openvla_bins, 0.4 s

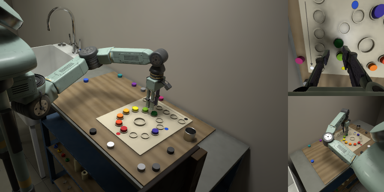R 45 38 1133, -9 86 51, -65 34 -68, 38. Base. Camera 678, 9 -86 -51

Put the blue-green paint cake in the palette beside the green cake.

96 91 180 129 131 128 90 128 128 128
